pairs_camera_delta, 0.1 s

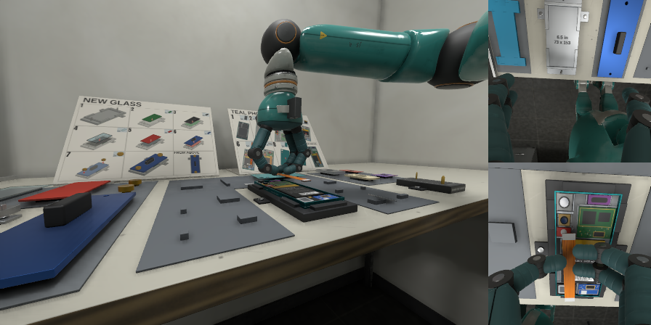R 66 25 310, 0 100 8, 89 -4 45, 6, tips 0 -12 129, 12 11 130, -12 11 130. L -302 -130 75, 0 100 8, 93 -3 36, 126, tips 0 75 145, 12 -74 147, -12 -74 147. Base. Camera 91, 0 -100 -8

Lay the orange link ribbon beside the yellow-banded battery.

R: position x=+29 y=+3 z=+9 rotation rx=+0.0 ry=+2.6 rz=+0.0 grip=-4 thumb thumb_x=+0 thumb_y=+2 thumb_z=-1 index index_x=+0 index_y=-1 index_z=-1 middle middle_x=+0 middle_y=-2 middle_z=-1 | L: position x=+0 y=+0 z=+0 | base forward=+0 left=+0 turn_left=+0.0
